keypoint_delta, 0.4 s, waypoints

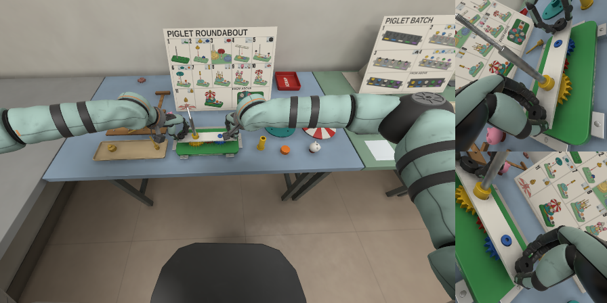R 17 461 379, 1 100 -1, -39 1 92, 25, tips 11 21 105, 20 58 106, 5 58 106. L -172 462 370, -2 100 -2, -60 -2 -80, 25, tips 13 -22 105, 20 -58 105, 5 -59 105. Base. Head 1 46. Camera 517, 0 84 54, 100 0 0

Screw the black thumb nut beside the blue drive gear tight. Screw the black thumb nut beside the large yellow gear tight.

R501500500531500525468500479t500496500i500503500m500504500 L499499500539501489467500516t500504500i500499500m500498499 B500500500
